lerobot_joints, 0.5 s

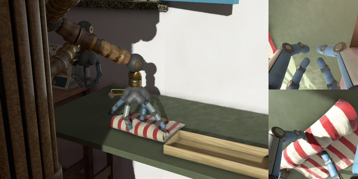R joints -67 70 124 98 -62 -62 -40, 556 -97 44, 0 0 -100, 100 -9 0, 71, tips 0 -45 179, 146 0 157, 0 46 179, -146 0 157. L joints -21 19 26 99 -9 -116 -56, 644 236 160, 0 0 -100, -66 75 0, 35, tips 0 27 179, 27 0 179, 0 -27 179, -28 0 179. Torso joints 536. Base. Camera -720 -799 675, 83 46 -31, 48 -88 -1
{"right_j1.pos": -67.0, "right_j2.pos": 70.1, "right_j3.pos": 123.9, "right_j4.pos": 98.4, "right_j5.pos": -62.0, "right_j6.pos": -61.8, "right_j7.pos": -39.7, "right_grip.pos": 36, "right_thumb_x.pos": 0.0, "right_thumb_y.pos": -45.0, "right_thumb_z.pos": 178.6, "right_index_x.pos": 146.4, "right_index_y.pos": -0.1, "right_index_z.pos": 157.1, "right_middle_x.pos": -0.1, "right_middle_y.pos": 45.7, "right_middle_z.pos": 178.6, "right_ring_x.pos": -146.1, "right_ring_y.pos": -0.1, "right_ring_z.pos": 157.3, "left_j1.pos": -21.4, "left_j2.pos": 18.8, "left_j3.pos": 25.9, "left_j4.pos": 99.1, "left_j5.pos": -9.0, "left_j6.pos": -115.6, "left_j7.pos": -56.2, "left_grip.pos": 18, "left_thumb_x.pos": 0.0, "left_thumb_y.pos": 27.4, "left_thumb_z.pos": 179.0, "left_index_x.pos": 27.1, "left_index_y.pos": -0.2, "left_index_z.pos": 178.8, "left_middle_x.pos": 0.0, "left_middle_y.pos": -27.4, "left_middle_z.pos": 178.6, "left_ring_x.pos": -27.5, "left_ring_y.pos": -0.3, "left_ring_z.pos": 178.9, "t1.pos": 535.6, "forward.pos": 0.0, "left.pos": 0.0, "turn_left.pos": 0.0}

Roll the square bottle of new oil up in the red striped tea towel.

{"right_j1.pos": -66.5, "right_j2.pos": 70.0, "right_j3.pos": 123.8, "right_j4.pos": 97.6, "right_j5.pos": -62.9, "right_j6.pos": -62.2, "right_j7.pos": -39.1, "right_grip.pos": 16, "right_thumb_x.pos": 0.0, "right_thumb_y.pos": -23.0, "right_thumb_z.pos": 178.8, "right_index_x.pos": 145.8, "right_index_y.pos": -0.1, "right_index_z.pos": 157.6, "right_middle_x.pos": 0.0, "right_middle_y.pos": 23.5, "right_middle_z.pos": 178.8, "right_ring_x.pos": -145.4, "right_ring_y.pos": -0.1, "right_ring_z.pos": 157.4, "left_j1.pos": -21.4, "left_j2.pos": 18.7, "left_j3.pos": 25.9, "left_j4.pos": 99.1, "left_j5.pos": -9.0, "left_j6.pos": -115.6, "left_j7.pos": -56.2, "left_grip.pos": 18, "left_thumb_x.pos": 0.0, "left_thumb_y.pos": 26.9, "left_thumb_z.pos": 178.9, "left_index_x.pos": 27.8, "left_index_y.pos": -0.3, "left_index_z.pos": 178.6, "left_middle_x.pos": 0.1, "left_middle_y.pos": -27.5, "left_middle_z.pos": 178.5, "left_ring_x.pos": -27.7, "left_ring_y.pos": -0.4, "left_ring_z.pos": 178.8, "t1.pos": 535.6, "forward.pos": 0.0, "left.pos": 0.0, "turn_left.pos": 0.0}
